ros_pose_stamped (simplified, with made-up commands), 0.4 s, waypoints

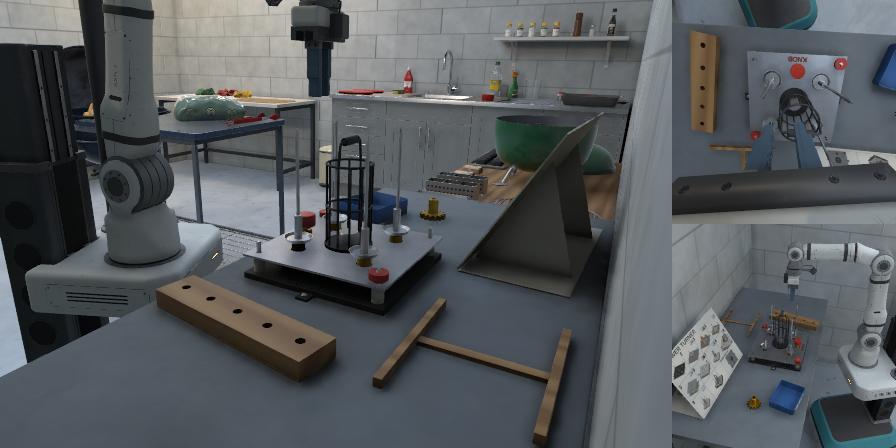R 451 -112 309, 0 0 -100, 28 96 0, 23. Base. Camera 565 -950 356, -9 94 -31, 99 10 1
pose: {position: {x: 0.4512, y: -0.1122, z: 0.3091}, orientation: {x: -0.140, y: -0.990, z: 0.000, w: 0.000}}
gripper: {position: 0.0225}
base: {forward: 0.0000, left: 0.0000, turn_left: 0.000}

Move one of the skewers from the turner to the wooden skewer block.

pose: {position: {x: 0.4179, y: -0.1332, z: 0.2431}, orientation: {x: -0.140, y: -0.990, z: 0.000, w: 0.000}}
base: {forward: 0.0001, left: 0.0000, turn_left: 0.000}
